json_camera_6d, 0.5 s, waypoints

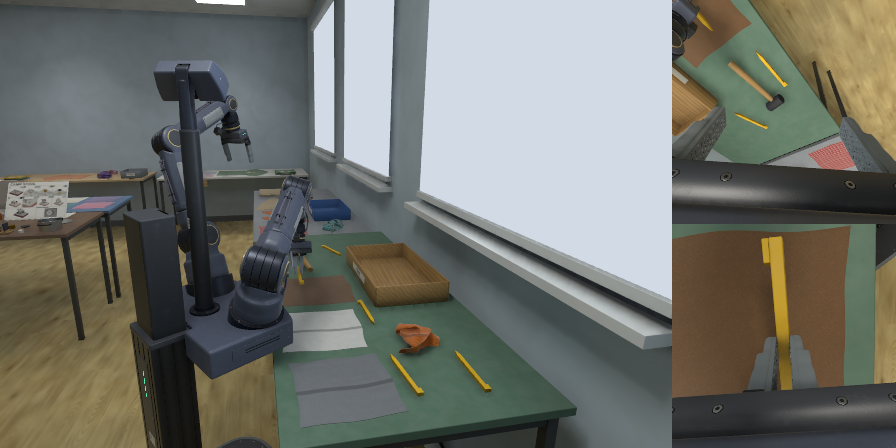R -152 192 1656, 5 100 1, -98 5 -18, 11. L -399 -271 1690, 14 87 47, -87 -12 48, 110. Base. Camera 688, 0 -97 -25
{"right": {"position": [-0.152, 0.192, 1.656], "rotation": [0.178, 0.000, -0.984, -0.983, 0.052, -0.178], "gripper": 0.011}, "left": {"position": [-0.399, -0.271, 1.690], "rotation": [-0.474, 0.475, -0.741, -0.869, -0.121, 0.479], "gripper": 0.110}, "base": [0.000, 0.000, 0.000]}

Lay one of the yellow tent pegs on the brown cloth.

{"right": {"position": [-0.143, 0.245, 1.671], "rotation": [0.171, -0.003, -0.985, -0.984, 0.040, -0.171], "gripper": 0.000}, "left": {"position": [-0.398, -0.271, 1.690], "rotation": [-0.475, 0.475, -0.741, -0.869, -0.122, 0.479], "gripper": 0.110}, "base": [0.000, 0.000, 0.000]}
